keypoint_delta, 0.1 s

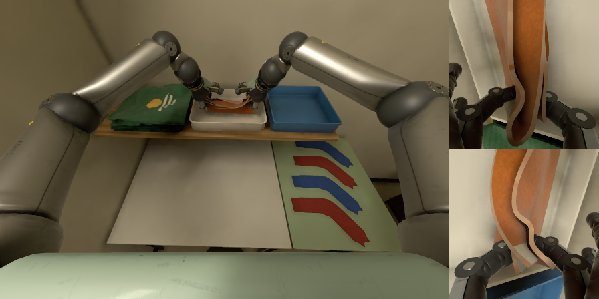R 112 430 601, -17 83 53, -26 -55 79, 5, tips 0 -11 145, 23 77 145, 0 11 146, -23 78 145. L -75 431 605, 18 84 51, -30 54 -79, 7, tips 0 13 145, 23 -77 145, 0 -11 144, -23 -78 145. Base. Head 0 53. Camera 1661, 0 80 60, 100 0 0

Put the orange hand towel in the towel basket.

R498511492503500500506506493t500531480i500500500m500452463r500500500 L500511492500499502495508492t500468480i500500500m500543470r500500500 B500500500 E499500
